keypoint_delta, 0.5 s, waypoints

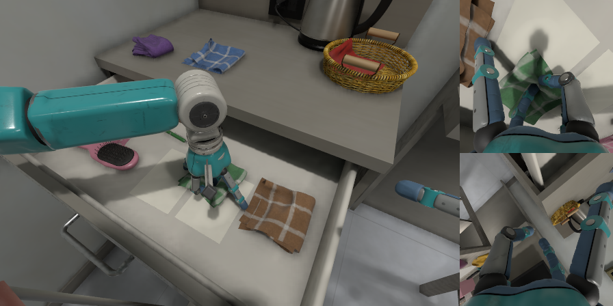R 251 174 84, 24 61 75, 18 -79 58, 16, tips 0 -15 123, 96 0 109, 0 15 123, -96 0 108. L -38 401 262, 3 100 -2, -62 0 -78, 1, tips 0 13 119, 85 0 118, 0 -2 118, -79 0 120. Base. Head 31 49. Camera 412, 0 75 66, 100 0 0

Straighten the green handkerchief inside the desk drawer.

R500500500501497503499504498t500500500i501500499m500500499r500500500 L500498500503500505498500498t500498500i500500500m500504498r503500502 B500500500 E499499
